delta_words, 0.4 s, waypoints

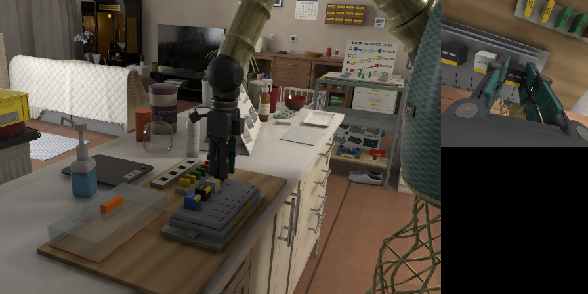R 19 371 934, 1 100 0, 42 0 91, 27. Base. Camera 472, 1 32 95, 100 -4 0

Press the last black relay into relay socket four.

R left 1 down 16 tipaway 0 close 27 B500500500
